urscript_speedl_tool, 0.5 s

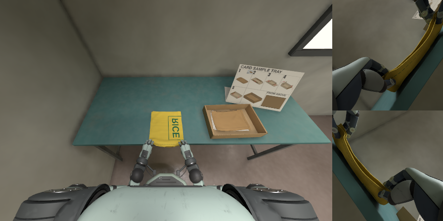R 91 710 240, -17 64 75, -23 -77 60, 0, tips 13 29 104, 19 42 106, 3 41 106, -11 38 102. L -91 713 243, 16 63 76, -22 77 -60, 0, tips 13 -34 104, 17 -46 105, 3 -46 105, -10 -41 103. Base. Head 0 55. Camera 1548, 0 82 57, 100 0 0

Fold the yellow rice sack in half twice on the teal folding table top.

speedl(in_tool([-0.037, 0.145, 0.028, 0.23, 0.15, -0.06]), a=5) # right
rq_move(255) # right
set_thumb([0.000, 0.000, 0.000]) # right
set_index([0.000, 0.000, 0.000]) # right
set_middle([0.000, 0.000, 0.000]) # right
set_ring([0.000, 0.000, 0.000]) # right
speedl(in_tool([-0.037, -0.144, 0.028, -0.23, 0.14, 0.05]), a=5) # left
rq_move(255) # left
set_thumb([0.001, -0.004, -0.004]) # left
set_index([0.000, 0.002, -0.002]) # left
set_middle([-0.001, 0.003, -0.001]) # left
set_ring([0.000, 0.000, 0.000]) # left
set_base([0.000, 0.000, 0.000])
set_head([0.00, 0.00])
